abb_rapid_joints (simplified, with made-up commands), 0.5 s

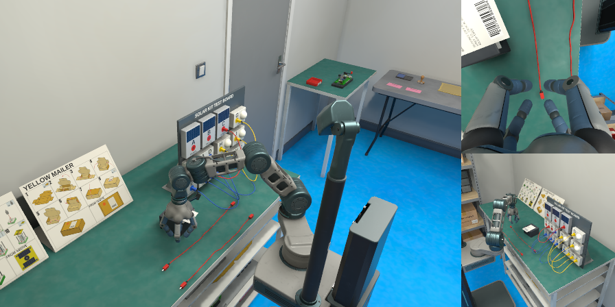R joints 47 -95 34 75 -6 69 -75, 476 237 126, 0 5 -100, -61 79 4, 40, tips 0 -29 158, 29 0 158, 0 31 158, -30 0 158. Torso joints 586. Base. Camera -319 1044 1214, 49 -69 -53, -80 -60 4
MoveAbsJ [47.1,-94.9,33.9,75.1,-5.8,68.6,-74.6], v10, fine, tool0;
g_MoveTo 40.0;
Set_thumb [0.0,-28.5,157.5];
Set_index [28.5,0.0,158.1];
Set_middle [0.0,30.5,157.7];
Set_ring [-30.3,0.0,157.6];
Set_torso [586.4];
Set_base [0.0,0.0,0.0];

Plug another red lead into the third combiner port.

MoveAbsJ [34.8,-90.0,44.4,67.6,1.3,68.7,-84.6], v200, fine, tool0;
g_MoveTo 39.7;
Set_thumb [0.0,-28.9,157.0];
Set_index [28.6,0.0,158.0];
Set_middle [0.0,30.2,157.8];
Set_ring [-30.3,0.0,157.7];
Set_base [-0.2,0.0,0.0];
